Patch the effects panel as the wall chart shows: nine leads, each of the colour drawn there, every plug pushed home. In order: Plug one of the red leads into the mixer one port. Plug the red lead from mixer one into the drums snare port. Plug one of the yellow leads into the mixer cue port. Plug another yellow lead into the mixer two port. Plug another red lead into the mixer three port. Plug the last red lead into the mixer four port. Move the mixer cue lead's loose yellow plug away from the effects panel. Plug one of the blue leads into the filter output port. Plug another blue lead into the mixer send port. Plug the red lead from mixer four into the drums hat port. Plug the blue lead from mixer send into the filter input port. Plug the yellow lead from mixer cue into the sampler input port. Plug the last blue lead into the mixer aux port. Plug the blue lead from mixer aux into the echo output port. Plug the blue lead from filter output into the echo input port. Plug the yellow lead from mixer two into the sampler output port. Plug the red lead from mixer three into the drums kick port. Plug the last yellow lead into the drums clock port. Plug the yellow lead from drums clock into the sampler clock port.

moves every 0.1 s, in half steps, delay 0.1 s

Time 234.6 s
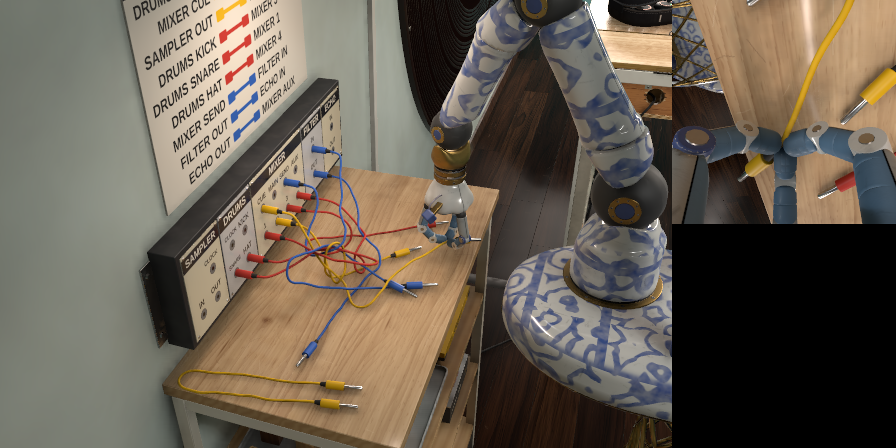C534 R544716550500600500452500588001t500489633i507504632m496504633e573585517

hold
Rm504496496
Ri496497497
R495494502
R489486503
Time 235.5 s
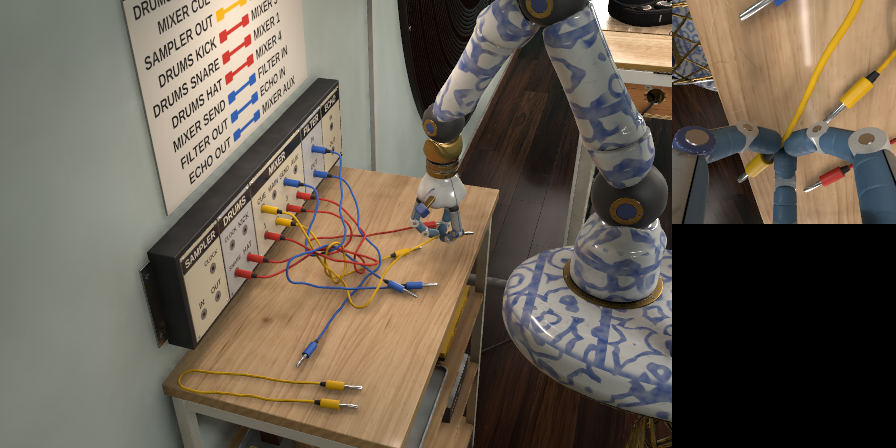C534 R539711550501600500447500585001t500489633i507505632m496504633e574584514

R441462430502448497500t500505497i495497497m505496496
R445470423503442495500i494496496m506495495
R447476419505438496500i495497497
R449480416505438496500m505496496
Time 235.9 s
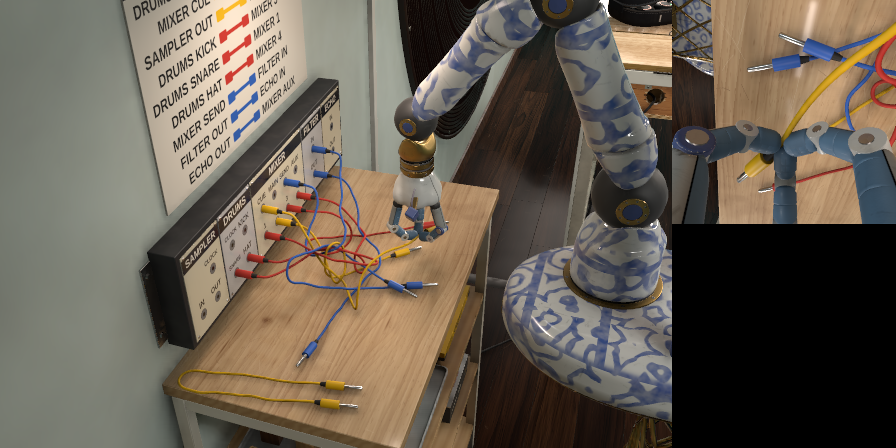C534 R527703536503600503421500562001t500489633i507504632m496504633e575582507

R450482414504438498500i494497496m506496495
R448484413505440498500t500506496i494496495m507495494
R447486415505440498500t500507495i493495494m508494493
R447490415505438498500t500506496i494496495m507495494
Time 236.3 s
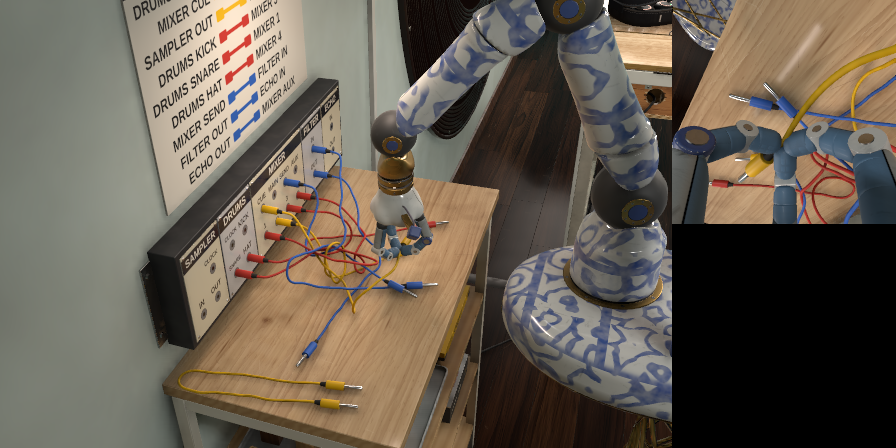C534 R517699518503600509402501522001t500489633i507504632m496503633e575582501

R446492417505438498500t500507496i493496495
R444494417506438501500t500507495i492495494m508494492
R441496418506438501500t500508495i491495494m509494492
R440496420505438503500
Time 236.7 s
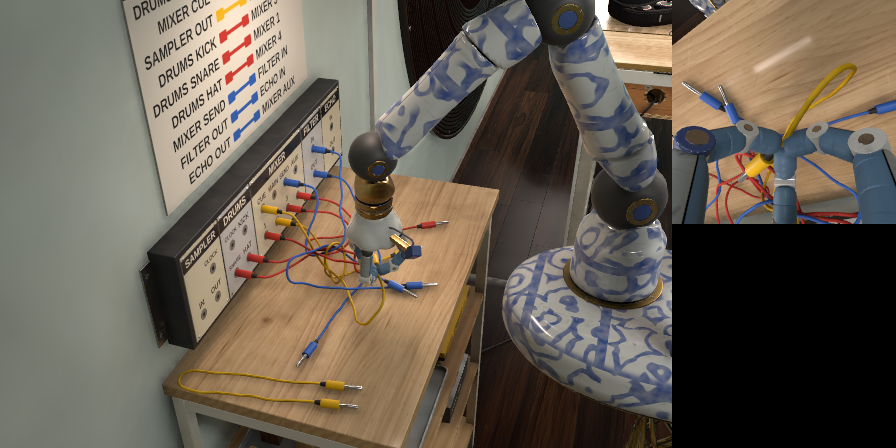C534 R505697501498599514403502477000t500489633i507504632m496503633e570584496

R435498424505440503500
R430500428504440505500
R425504434504438505500
R420506443503438506500
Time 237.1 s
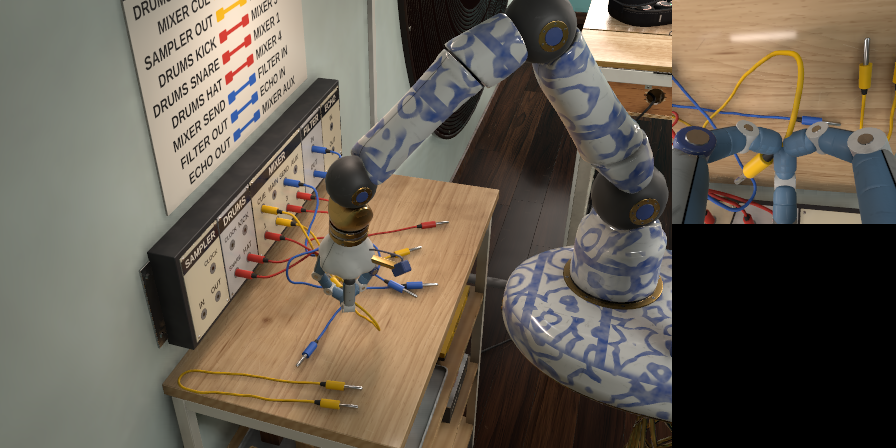C534 R492696484490598516422503438000t500489633i507504632m496503633e563589491

R416510454503440506500
R410514467503444506500
R414514486502452505500
R423514502501464507500
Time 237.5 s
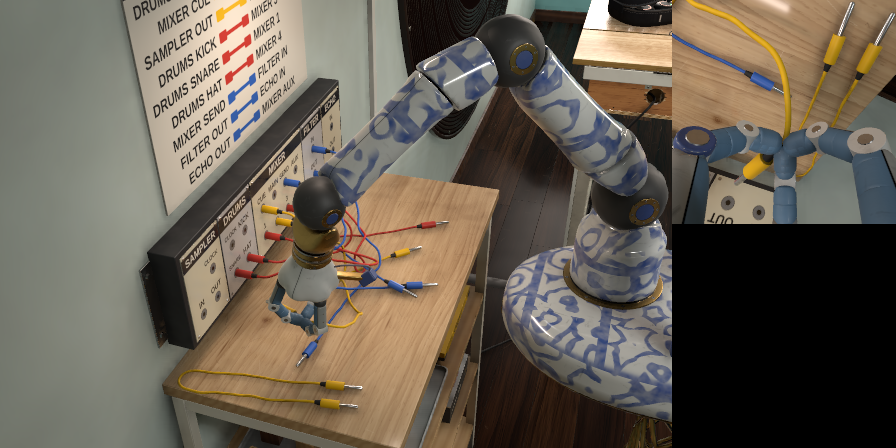C534 R474698474481597513455503411000t500489633i507504632m496503633e552597490

R441510510499476506500
R462508511
R479504509
Rt500506496i494496495m507495494
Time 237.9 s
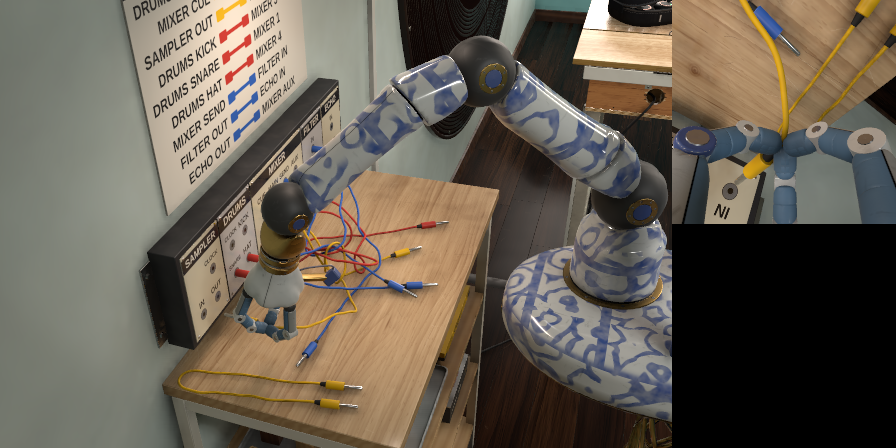C534 R461701474477597509473502404000t500489633i507504632m496503633e545604492

Rt500504497i496497497m505496496
hold
hold
R496500502500498500500
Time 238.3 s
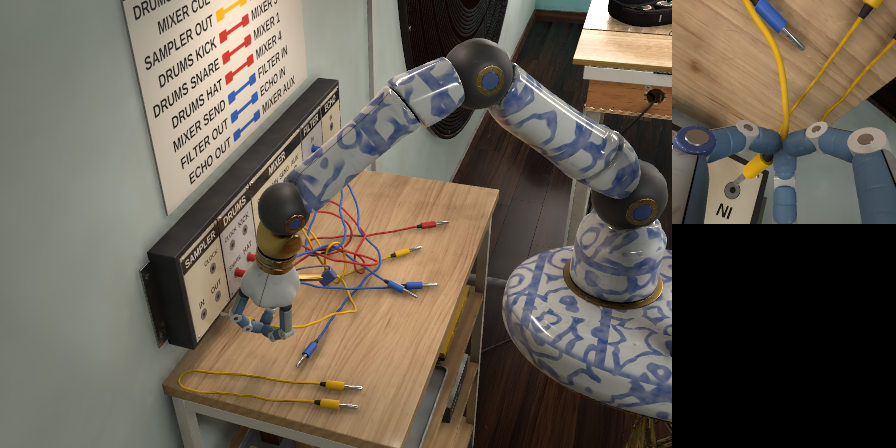C534 R460701475476597509472502404000t500489633i507504632m496503633e544604493

R492500502501498498500
R485502503500496496500
R479502504
R476502505499496497500
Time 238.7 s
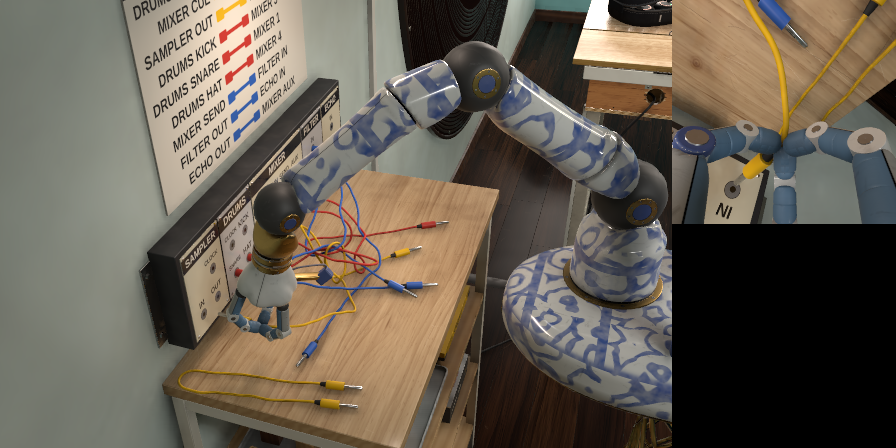C534 R459701475478597509474503404000t500489633i507504632m496503633e543606493

R476500505499498497500
R480500507
R482500508
R482500508501498503500
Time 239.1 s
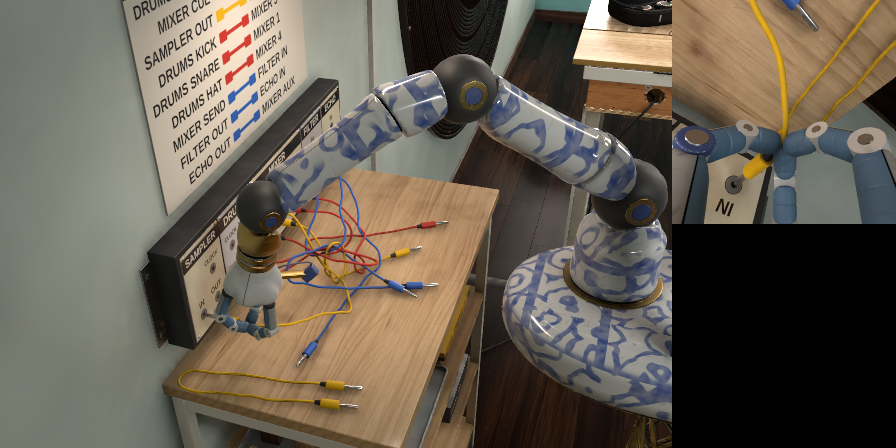C534 R454701476480598508475503403000t500489633i507504632m496503633e539611494

R480500507
R479500509502498505500
R479500509502498505500
R475498511502498504500t500505497
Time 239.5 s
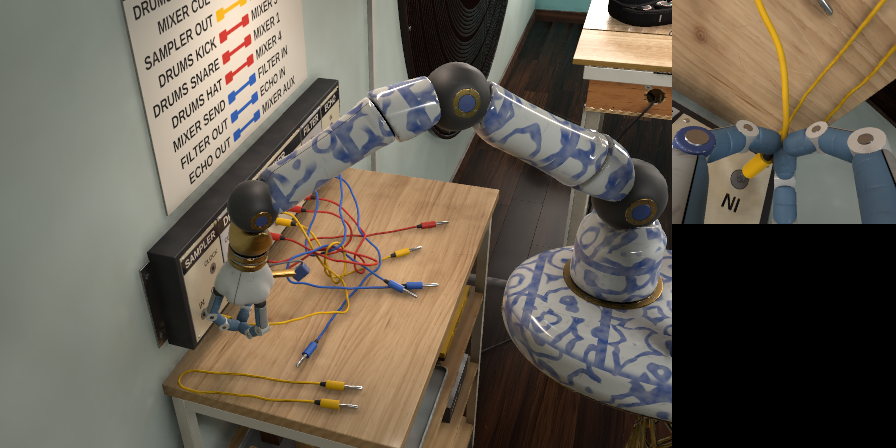C534 R450702477478597508477503403000t500489633i507504632m496503633e537613494

R474500513t500506497i494496496m506495495
R472498512501500503500t500506496i493496495m507495494
R472500514t500507495i492496494m507494493
R475500511i491495493m508493492
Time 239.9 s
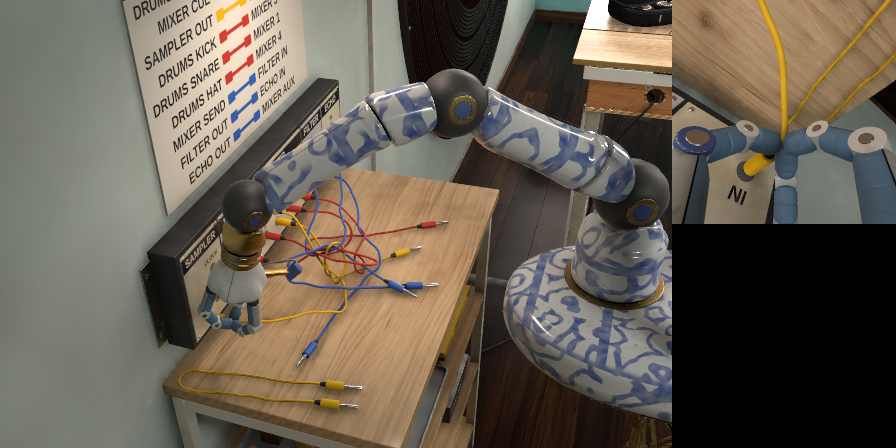C534 R447701479477597509477504403000t500489633i508504632m497504633e536616494

R481500510t500508495i490495493
R481500510
hold
R482500508t500507496
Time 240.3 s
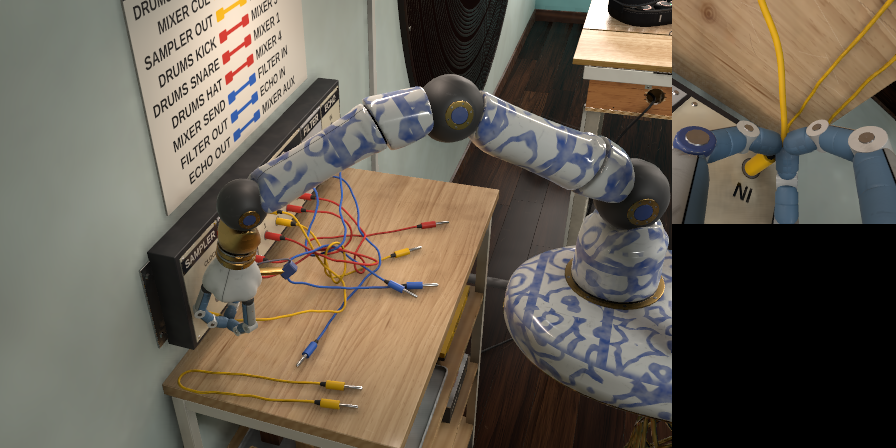C534 R445701480476597509477503403000t500490632i508503632m498504632e535618494

hold
Ri490496494m507493494
R491500504t500504497i493499496m502496496
R500500500t500498499i500503499m493501500
R503500499t500493500i505506500m485502501
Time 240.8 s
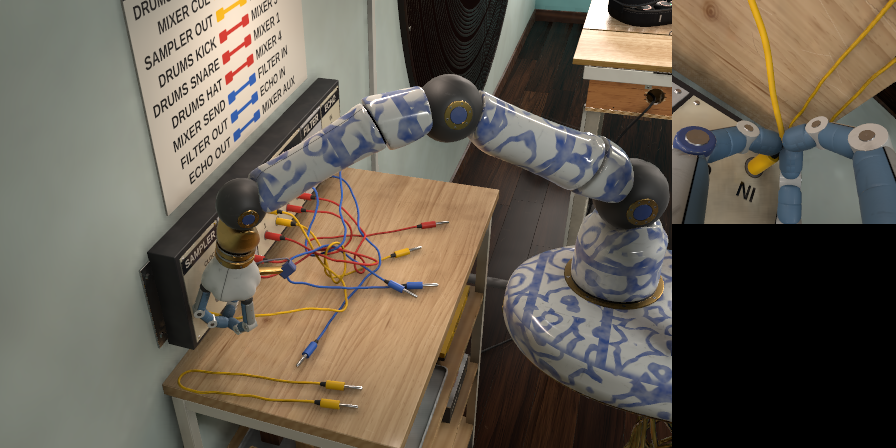C534 R445701480476597509477503403002t500489632i510502632m500506631e535617494

R503498499t500493500i505506500m485503502
R506494497i504506501m489503502
R512486495i502503501
R515478495i500501500m498500500
